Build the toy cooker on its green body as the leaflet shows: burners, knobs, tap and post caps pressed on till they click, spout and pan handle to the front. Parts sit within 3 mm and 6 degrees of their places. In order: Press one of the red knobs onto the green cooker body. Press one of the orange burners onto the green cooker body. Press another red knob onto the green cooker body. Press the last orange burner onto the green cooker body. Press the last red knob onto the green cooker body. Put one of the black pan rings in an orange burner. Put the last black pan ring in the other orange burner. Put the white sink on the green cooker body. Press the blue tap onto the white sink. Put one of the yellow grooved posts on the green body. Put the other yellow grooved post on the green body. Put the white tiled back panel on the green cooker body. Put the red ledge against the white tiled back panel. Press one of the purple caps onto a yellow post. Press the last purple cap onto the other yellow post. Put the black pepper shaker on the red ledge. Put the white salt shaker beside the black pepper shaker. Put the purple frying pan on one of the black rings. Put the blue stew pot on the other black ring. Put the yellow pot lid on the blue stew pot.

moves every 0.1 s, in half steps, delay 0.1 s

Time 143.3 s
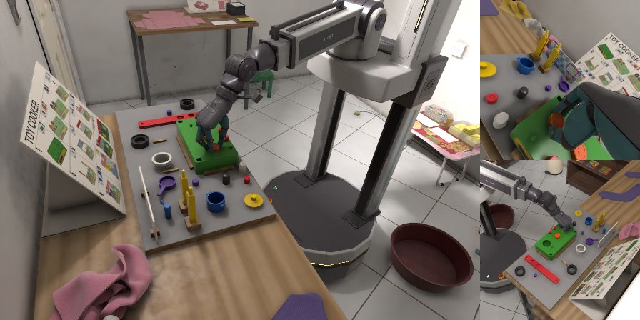C538 R484640445503600498425500434024t515527622i524564623m505566622r493529564l483531557e520586484

R498516500t504529488i497483495m500488495
R498516502t504532486i497481494m500486494
Rt505535484i497480494m500484494
R498508500
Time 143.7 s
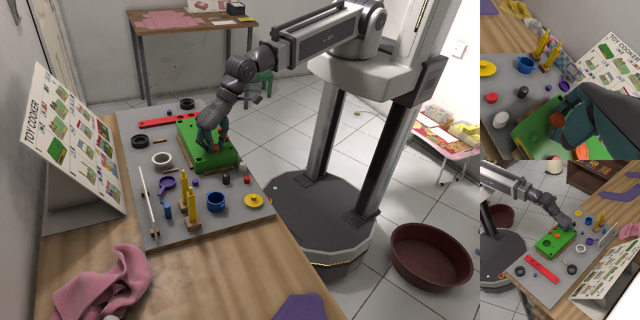C538 R484641445502600497425500434023t515527622i524564623m505566622r493529564l483531557e520587484

R498500500t504534485i496479493
hold
R498502500
hold
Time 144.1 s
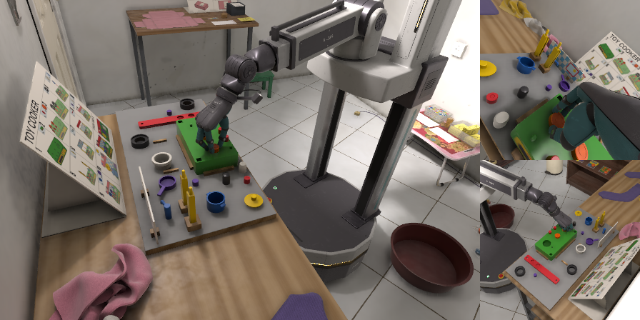C538 R484640445503600498425500434022t515527622i525563623m506566622r493529564l483531557e520587484

hold
R498502500500498500500t502519494i497490497m500492497r500500499
Rt500501500i500501500m500501500r500500499l500500499
Rt500499500r499500500l499500500
Rr499500500l500500501
